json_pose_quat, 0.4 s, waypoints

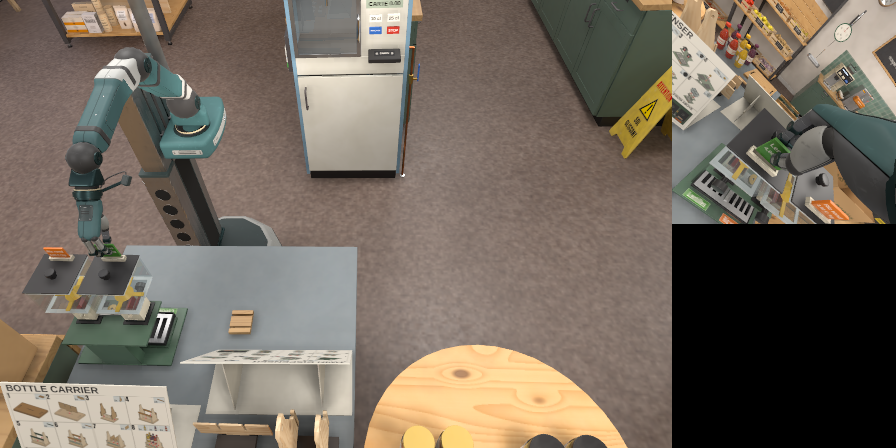R 48 -685 1175, -4 -3 -100, 2 -100 3, 1, tips 15 39 124, 24 54 125, 6 54 125. Base. Camera 716 -1352 2067, -6 64 -76, 100 4 -5
{"arm": {"position": [0.048, -0.685, 1.175], "rotation": [0.017, 1.000, 0.010, -0.022], "gripper": 0.001, "thumb": [0.015, 0.039, 0.124], "index": [0.024, 0.054, 0.125], "middle": [0.006, 0.054, 0.125]}, "base": [0.000, 0.000, 0.000]}

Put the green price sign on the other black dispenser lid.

{"arm": {"position": [0.048, -0.679, 1.173], "rotation": [0.101, 0.994, 0.008, -0.027], "gripper": 0.000, "thumb": [0.016, 0.048, 0.121], "index": [0.023, 0.050, 0.123], "middle": [0.006, 0.050, 0.123]}}
